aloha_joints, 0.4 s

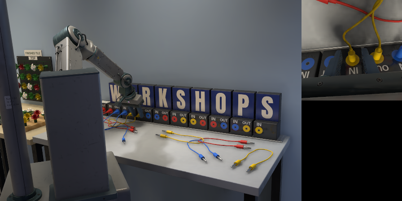R joints 0 49 -41 95 50 24 -16, 613 -332 927, 31 -34 -89, 76 65 1, 38. Torso joints 544. Base. Camera -926 19 1371, 94 -26 -23, -28 -96 -5
[-0.002, 0.854, -0.718, 1.666, 0.876, 0.423, -0.284, 0.35, 0.544, 0.000, 0.000, 0.000]

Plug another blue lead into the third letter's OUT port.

[-0.132, 0.857, -0.871, 1.700, 0.838, 0.497, -0.089, 0.35, 0.544, 0.000, 0.000, 0.000]
